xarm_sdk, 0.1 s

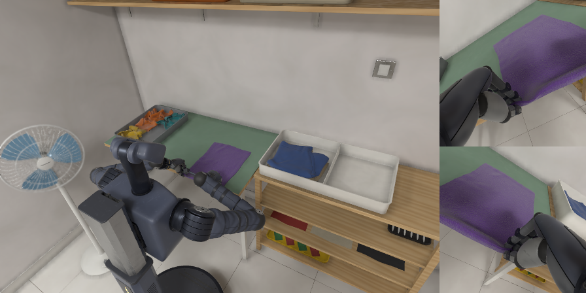R 478 29 799, 15 18 -97, 99 0 15, 0, tips 15 35 125, 22 50 126, 4 51 125, -12 47 122, -28 49 110. L 477 219 798, 15 -18 -97, -99 0 -15, 1, tips 13 -34 126, 22 -49 125, 4 -50 126, -13 -47 122, -27 -49 109. Base. Camera -373 -684 1880, 64 47 -60, 53 -84 -9
right.set_servo_cartesian([477.6, 28.6, 799.1, 171.1, -10.5, 91.8])
right.set_gripper_position(4)
right.move_thumb(15.0, 35.0, 125.5)
right.move_index(21.5, 50.1, 125.6)
right.move_middle(3.7, 50.9, 124.9)
right.move_ring(-12.4, 47.4, 121.8)
right.move_little(-28.0, 49.2, 109.5)
left.set_servo_cartesian([476.7, 219.5, 798.0, -171.0, -10.4, -91.7])
left.set_gripper_position(8)
left.move_thumb(13.3, -33.7, 125.5)
left.move_index(22.2, -49.3, 125.4)
left.move_middle(4.2, -49.9, 125.9)
left.move_ring(-12.6, -47.1, 121.8)
left.move_little(-27.3, -48.8, 109.3)
base.move(0.0, 0.0, 0.0)

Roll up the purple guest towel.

right.set_servo_cartesian([482.8, 28.7, 800.8, 178.3, -9.9, 90.5])
right.set_gripper_position(0)
right.move_thumb(16.3, 53.8, 118.4)
right.move_index(20.4, 40.2, 121.6)
right.move_middle(4.2, 47.5, 123.9)
right.move_ring(-12.4, 47.9, 121.8)
right.move_little(-27.9, 49.8, 109.5)
left.set_servo_cartesian([480.9, 219.9, 798.6, -178.4, -9.8, -90.4])
left.set_gripper_position(0)
left.move_thumb(16.2, -54.5, 118.7)
left.move_index(20.2, -39.4, 121.1)
left.move_middle(4.6, -44.7, 123.4)
left.move_ring(-12.6, -47.7, 121.6)
left.move_little(-27.2, -48.8, 109.3)
base.move(-0.1, 0.0, 0.0)
